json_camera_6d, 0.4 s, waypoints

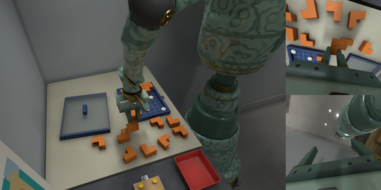R 480 -234 1269, 19 87 46, -65 46 -61, 110. L -37 96 795, 0 77 64, -94 21 -25, 21. Base. Camera 1410, 0 -77 -64
{"right": {"position": [0.480, -0.234, 1.269], "rotation": [0.739, 0.187, -0.647, -0.648, 0.462, -0.606], "gripper": 0.110}, "left": {"position": [-0.037, 0.096, 0.795], "rotation": [0.330, 0.600, -0.729, -0.944, 0.209, -0.255], "gripper": 0.021}, "base": [0.000, 0.000, 0.000]}

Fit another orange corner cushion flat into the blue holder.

{"right": {"position": [0.480, -0.234, 1.269], "rotation": [0.739, 0.187, -0.647, -0.648, 0.461, -0.606], "gripper": 0.110}, "left": {"position": [0.042, 0.030, 0.881], "rotation": [0.341, 0.597, -0.726, -0.940, 0.223, -0.258], "gripper": 0.019}, "base": [0.000, 0.000, 0.000]}
